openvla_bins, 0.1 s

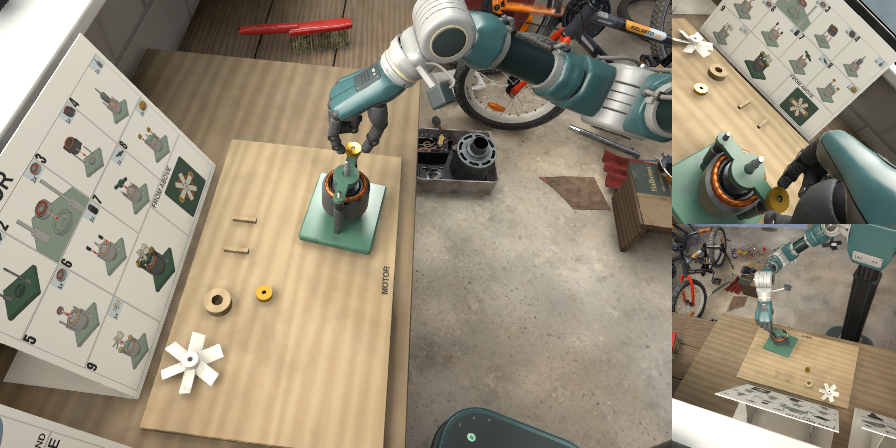R 28 -120 790, -3 57 82, -100 6 -7, 13, tips 15 28 124, 15 66 126, 7 45 70, -10 42 61, -22 41 56. Camera 721, 3 -56 -83

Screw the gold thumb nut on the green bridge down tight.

128 128 128 128 128 128 45 124 129 128 131 127 128 128 128 128 128 128 128 128 128 128
